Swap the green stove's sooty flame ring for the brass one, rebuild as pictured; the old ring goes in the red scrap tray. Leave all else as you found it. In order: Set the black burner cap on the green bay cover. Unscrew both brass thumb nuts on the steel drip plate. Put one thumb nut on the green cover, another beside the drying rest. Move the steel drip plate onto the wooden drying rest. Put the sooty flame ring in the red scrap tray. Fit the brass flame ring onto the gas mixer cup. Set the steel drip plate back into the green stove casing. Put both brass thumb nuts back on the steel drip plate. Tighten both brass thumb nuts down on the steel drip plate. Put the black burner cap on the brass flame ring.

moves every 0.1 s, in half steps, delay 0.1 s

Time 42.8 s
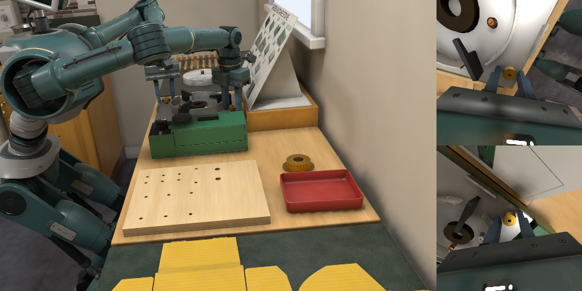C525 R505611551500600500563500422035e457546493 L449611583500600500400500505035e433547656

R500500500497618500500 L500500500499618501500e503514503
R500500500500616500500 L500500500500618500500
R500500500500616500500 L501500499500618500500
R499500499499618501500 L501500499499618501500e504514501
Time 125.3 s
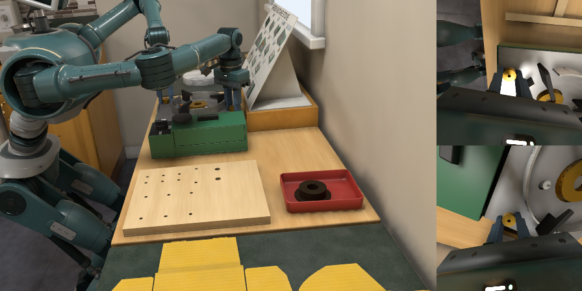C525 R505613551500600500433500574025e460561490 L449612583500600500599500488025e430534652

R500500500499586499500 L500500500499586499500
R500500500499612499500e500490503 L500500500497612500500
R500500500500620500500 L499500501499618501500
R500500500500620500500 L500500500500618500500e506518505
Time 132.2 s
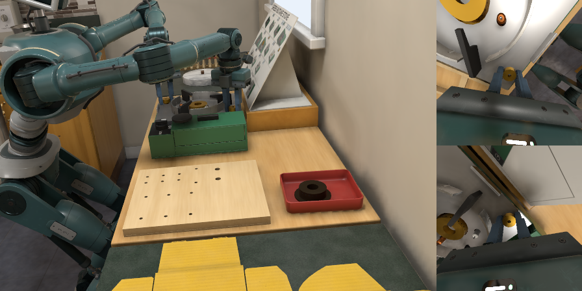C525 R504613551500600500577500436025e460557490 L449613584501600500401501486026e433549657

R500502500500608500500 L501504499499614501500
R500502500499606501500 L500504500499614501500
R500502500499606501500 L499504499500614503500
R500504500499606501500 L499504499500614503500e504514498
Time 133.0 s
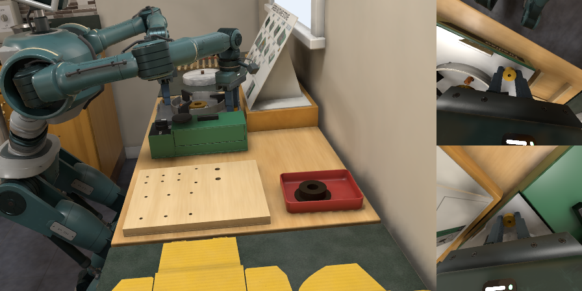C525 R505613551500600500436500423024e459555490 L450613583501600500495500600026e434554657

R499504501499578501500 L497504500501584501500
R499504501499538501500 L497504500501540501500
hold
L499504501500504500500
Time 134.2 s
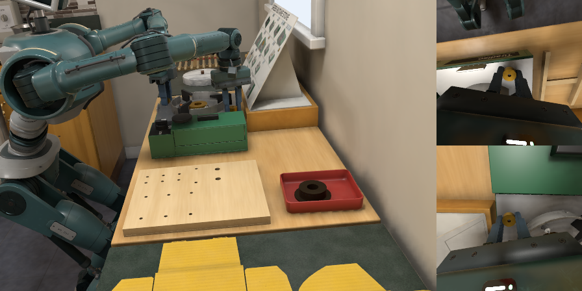C525 R504613551500600500404500473025e459552491 L450613583501600500532500595026e435556657

hold
R501504499499502501516 L499504501501500501516
hold
R503504500500502500500
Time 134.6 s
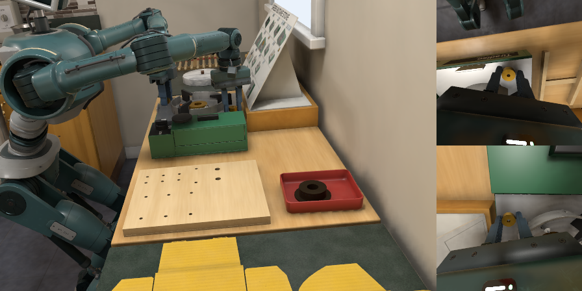C525 R504613551500600500404500473038e459552491 L449612584501600500532499595040e434556657

hold
hold
R504494498 L498496496499502501500
R504476498 L498482496
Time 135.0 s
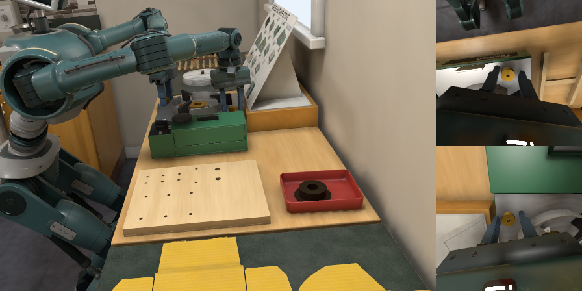C525 R504613551500600500403500474041e459552491 L449612584500600500532500595041e434556657

R500444500 L500454497
R499414501 L500430500
R493396496500492500500 L505420515e483460509
R484388488500482500500 L511420538e471462525
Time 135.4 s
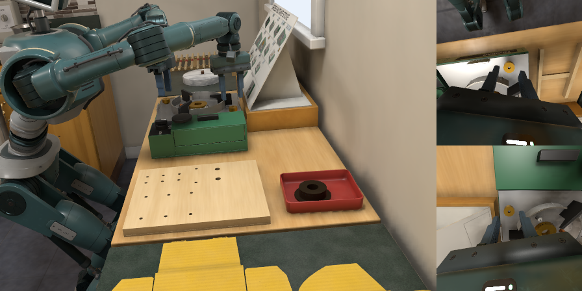C525 R504596551500600500404500472041e457545492 L450599584500600500533500595042e433550658

R464412471500460500500 L516436562e462478541
R439454454500436500500 L519458582e453496552
R426486441500420500500 L524472591
R420496439500416500500 L524476594
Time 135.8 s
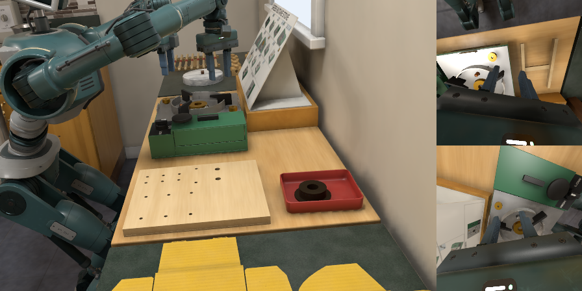C525 R493584542501600500424501435041e452540479 L454589601500600500533500595042e423548668

R419500440499414501500 L524478591
R419502440500414503500 L521482583
R423508441500418503500 L517486566
R428518445499424501500 L513490545
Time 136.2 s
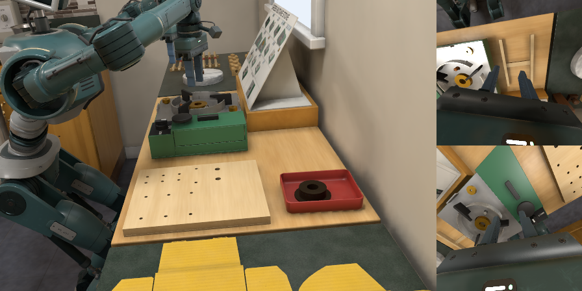C525 R476584530501600500476500403041e445543461 L458584618500600500533500595042e415550676

R447528460499444501500 L508494524
R474534481500472503500
R493528493501490501500
R499514499
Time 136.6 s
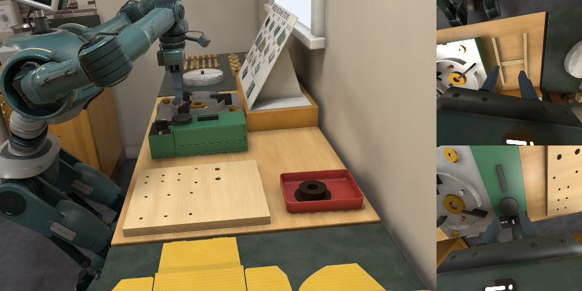C525 R469589524500600500503500400041e442547454 L459584621500600500532500595042e414550677

hold
hold
hold
R499510501499500501529
R497522503
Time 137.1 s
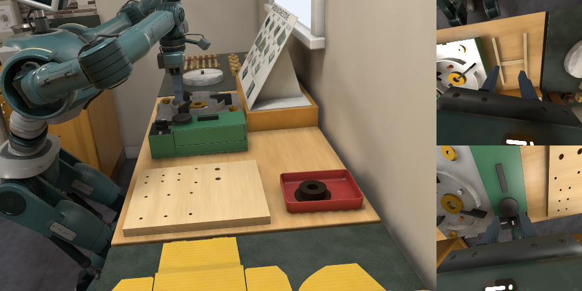C525 R468590524500600500503500400041e442548454 L459584621500600500532500595042e414550677

R496538504500500500500
R497550503
R499552501
R499546501e501514496
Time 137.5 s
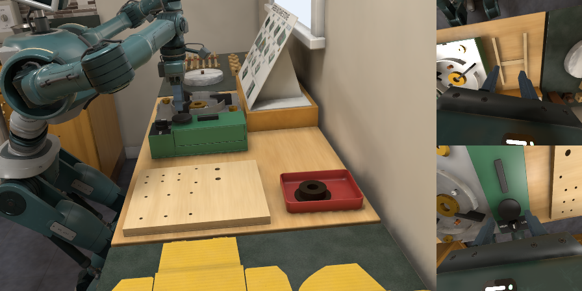C525 R468599525500600500503500400070e443552454 L459584621500600500532500595042e414550677

R499534501e500506497
R500524500
R501514499
hold
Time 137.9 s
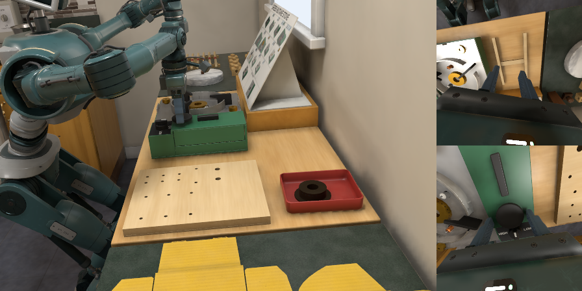C525 R468605525500600500503500400070e443553454 L459584621500600500532500595042e414550677

hold
hold
hold
R500500500500500500460
R500500500500500500460
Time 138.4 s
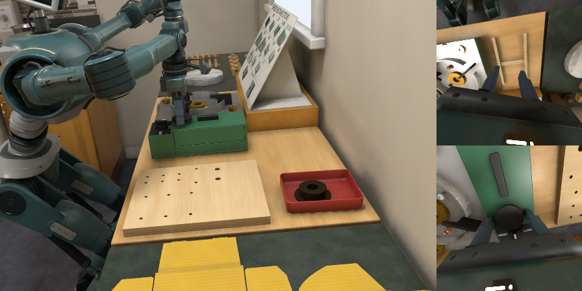C525 R468606525500600500503500400064e443553453 L459584621500600500532500595042e414550677

R500500500500500500460
R500500500500500500490
R500500500500500500490
R500500500500500500490
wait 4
R500482500
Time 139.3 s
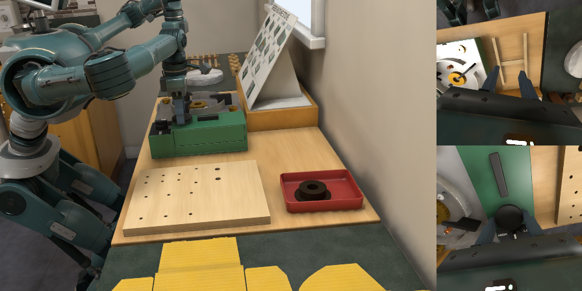C525 R468606525500600500503500400056e443553453 L459584621500600500532500595042e414550677

R500464503
R503440517
R510430537
R516448573
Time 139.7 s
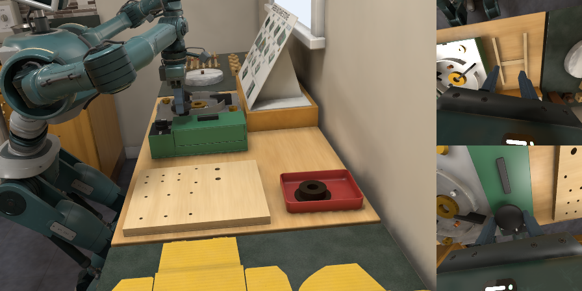C525 R469595529500600500503500400056e445548457 L459584621500600500532500595042e414550677

R524478605
R528496622
R528500622
R524502611e526488607
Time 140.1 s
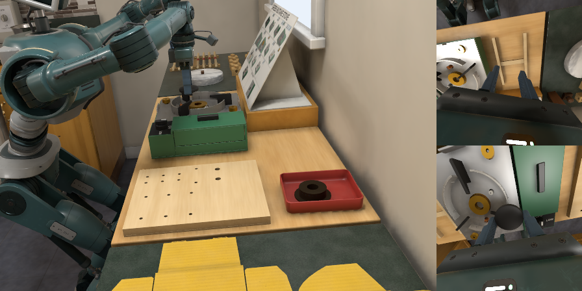C525 R473592550499600499503500400056e453545474 L459584621500600500532500595042e414550677

R521504597
R515512563
R508520529
R503516508 L500500500
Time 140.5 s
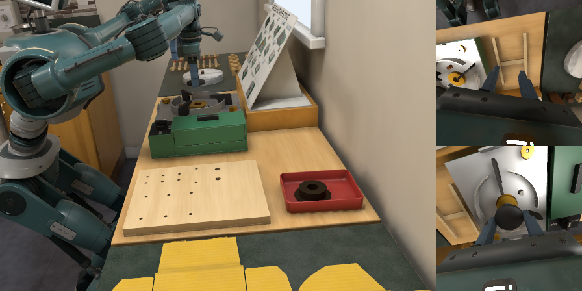C525 R477594567500600500503500400056e457545495 L459584621500600500532500595042e414550677

hold
hold
hold
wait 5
R496516502
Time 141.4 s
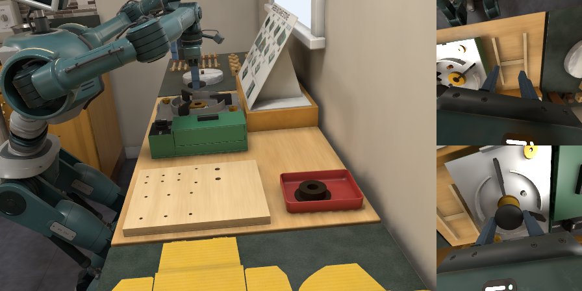C525 R477595568500600500503500400056e457545495 L459584621500600500532500595042e414550677

R493534502
R496546502
R497544500
R500538500
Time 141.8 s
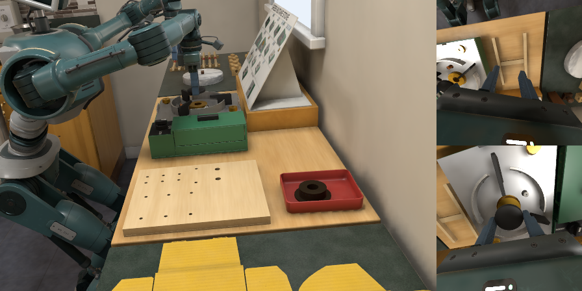C525 R476601568500600500503500400056e458548494 L459584621500600500532500595042e414550677

R500528500
R500520500
R500516500
R500516500
